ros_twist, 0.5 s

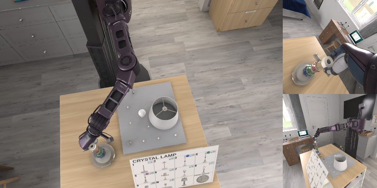R 44 -771 281, 0 0 -100, -75 -67 0, 17, tips 9 18 104, 13 59 105, 5 37 56, -8 34 51, -18 33 46. Base. Camera 324 -924 1248, -8 42 -91, 99 12 -3

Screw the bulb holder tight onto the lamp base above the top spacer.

twist: {linear: {x: 0.001, y: 0.000, z: -0.001}, angular: {x: 0.00, y: -0.01, z: 0.07}}
gripper: {position: 0.023}
thumb: {thumb_x: 0.001, thumb_y: -0.009, thumb_z: 0.000}
index: {index_x: 0.001, index_y: 0.006, index_z: 0.001}
middle: {middle_x: 0.000, middle_y: 0.000, middle_z: 0.009}
ring: {ring_x: 0.000, ring_y: 0.000, ring_z: 0.008}
little: {little_x: -0.001, little_y: 0.001, little_z: 0.003}
cmd_vel: {linear: {x: 0.000, y: 0.000}, angular: {z: 0.000}}
